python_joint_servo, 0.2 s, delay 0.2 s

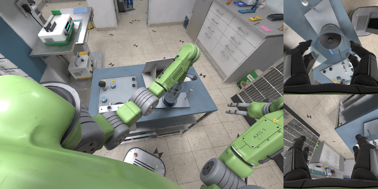R joints 20 -26 84 77 125 142 14, 493 -351 281, 41 -15 -90, 3 99 -15, 126, tips 18 -74 147, 18 74 147, -18 74 147, -18 -74 147. L joints -21 24 52 37 119 149 135, 582 7 195, -1 1 -100, -100 8 1, 91, tips 19 54 147, 18 -53 147, -18 -53 148, -18 53 147. Torso joints 788. Base. Head 24 57. Camera 98 28 771, 49 22 -84, 41 -91 0
right.servo_j([0.358, -0.449, 1.467, 1.350, 2.181, 2.470, 0.251])
right.gripper.move(0.126)
right.move_thumb(0.018, -0.074, 0.147)
right.move_index(0.018, 0.074, 0.147)
right.move_middle(-0.018, 0.074, 0.147)
right.move_ring(-0.018, -0.074, 0.147)
left.servo_j([-0.365, 0.424, 0.900, 0.640, 2.075, 2.600, 2.364])
left.gripper.move(0.091)
left.move_thumb(0.019, 0.054, 0.147)
left.move_index(0.018, -0.053, 0.147)
left.move_middle(-0.018, -0.053, 0.148)
left.move_ring(-0.018, 0.053, 0.147)
torso.move(0.788)
base.move(0.000, 0.000, 0.000)
head.move(0.426, 0.998)

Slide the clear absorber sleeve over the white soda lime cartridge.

right.servo_j([0.358, -0.450, 1.467, 1.351, 2.182, 2.470, 0.252])
left.servo_j([-0.368, 0.413, 0.818, 0.707, 2.124, 2.532, 2.419])
left.gripper.move(0.076)
left.move_thumb(0.018, 0.039, 0.147)
left.move_index(0.018, -0.028, 0.147)
left.move_middle(-0.018, -0.030, 0.147)
left.move_ring(-0.018, 0.028, 0.147)
